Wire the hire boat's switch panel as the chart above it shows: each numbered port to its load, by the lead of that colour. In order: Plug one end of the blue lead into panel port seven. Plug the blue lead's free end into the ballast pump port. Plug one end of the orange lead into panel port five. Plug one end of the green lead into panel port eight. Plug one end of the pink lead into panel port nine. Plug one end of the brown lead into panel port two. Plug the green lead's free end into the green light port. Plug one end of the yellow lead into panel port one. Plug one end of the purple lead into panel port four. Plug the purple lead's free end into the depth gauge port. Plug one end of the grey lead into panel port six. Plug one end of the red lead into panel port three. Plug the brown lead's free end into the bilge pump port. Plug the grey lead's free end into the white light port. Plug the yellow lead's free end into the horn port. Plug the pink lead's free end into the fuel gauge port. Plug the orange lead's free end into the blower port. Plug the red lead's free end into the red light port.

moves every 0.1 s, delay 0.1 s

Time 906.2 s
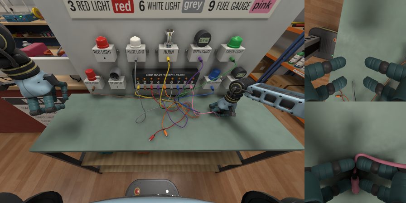C548 R601627341501600500402501521000t519493609i519509609m481513609r481486609e621550270 L419570310500600500473500596026t519521609i519479609m481479609r481521609e376542253 E500548

Rt500501500i500498500
Rt500503498i500496497m500495497r500505497
R500502499t500505496i500491494m500490494r500510494
R502495497t500508494i500488491m500487491r500513491
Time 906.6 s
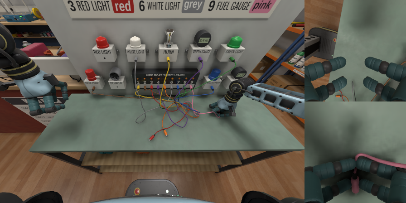C548 R601627341501600500402501521000t519494609i519508608m481512608r481487608e621550270 L419570310500600500473500596026t519521609i519479609m481479609r481521609e376542253 E500548

R504483496500499500500
R512469494500497500500
R522458494500493500500
R531453495500490500500e506490485
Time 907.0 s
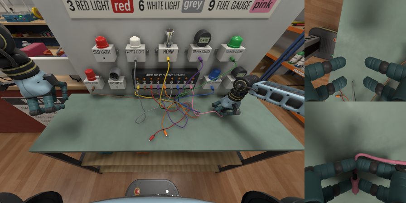C548 R602623340501600500402501520000t519495608i519507608m481511608r481488608e621549268 L419570309500600500473500596026t519521609i519479609m481479609r481521609e376542252 E500548

R536452498500488500500r500512492e504490489
R537456505500488500500e500489497
R534462514501489500500
R527471521502491500500
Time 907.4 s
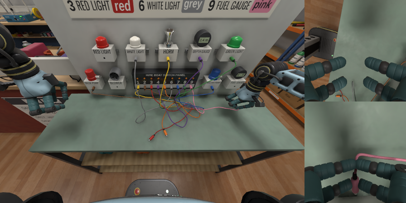C548 R613607340500600501400500507000t519495608i519507608m481511608r481488608e623546263 L419570310500600500473500596026t519521609i519479609m481479609r481521609e376542253 E500548

R518480526
R510489525502497499500
R505495521
R501498514
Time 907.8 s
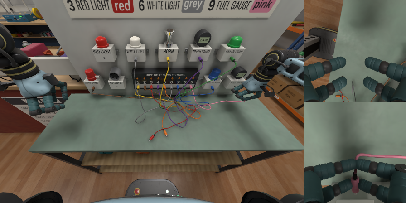C548 R621599348500600502400500499000t519495608i519507608m481511608r481488608e620543269 L419570310500600500473500596026t519521609i519479609m481479609r481521609e376542253 E500548

R500499507
hold
hold
R500499499
hold
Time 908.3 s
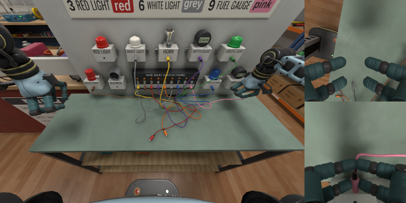C548 R621599351500600503400500499000t519495608i519507608m481511608r481488608e618542273 L419570309500600500473500596026t519521609i519479609m481479609r481521609e376542253 E500548

hold
R500499503500501500500
R500499507
R500500511500502500500
R500500512
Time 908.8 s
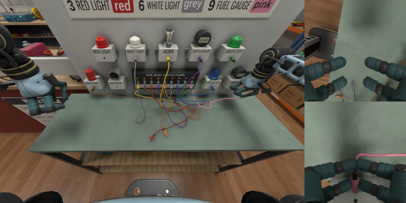C548 R621599353500600503400500500000t519495608i519507608m481511608r481488608e617542274 L419570309500600500473500596026t519521609i519479609m481479609r481521609e376542253 E500548

R499500510501501500500
R499499506
hold
R500499500
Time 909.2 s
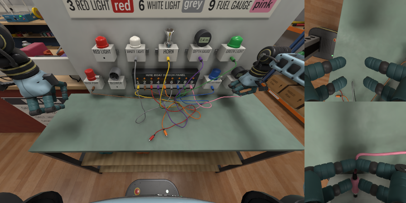C548 R621599356500600504400500501000t519495608i519507608m481511608r481488608e615542278 L419570309500600500473500596026t519521609i519479609m481479609r481521609e376542252 E500548

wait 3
R500499500
R501499500
R501500501
R500500501
